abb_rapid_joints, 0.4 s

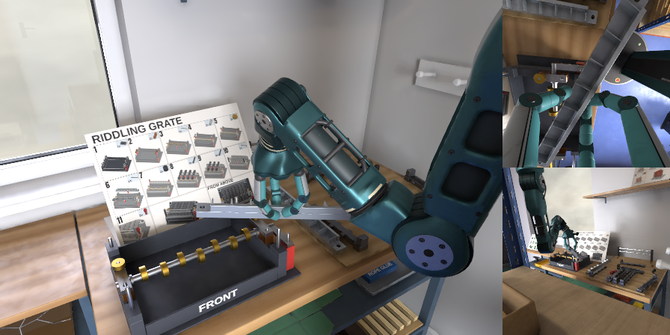R joints -49 0 129 -34 -102 -144, 323 176 181, 0 -7 -100, -100 8 0, 21, tips 0 -35 153, 11 6 147, -9 5 152. Torso joints 780. Base. Camera -205 324 562, 87 -15 -46, -18 -98 -1
MoveAbsJ [-48.9,0.2,128.7,-34.4,-102.3,-143.6], vmax, fine, tool0;
g_MoveTo 21.3;
Set_thumb [0.0,-34.6,153.5];
Set_index [10.5,6.1,147.3];
Set_middle [-8.8,5.1,151.9];
Set_torso [780.4];
Set_base [0.0,0.0,0.0];

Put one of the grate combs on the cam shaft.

MoveAbsJ [-61.9,4.1,123.6,-30.4,-97.7,-148.7], vmax, fine, tool0;
g_MoveTo 6.3;
Set_thumb [0.0,2.6,135.0];
Set_index [11.6,-9.9,143.3];
Set_middle [7.5,-19.1,135.1];
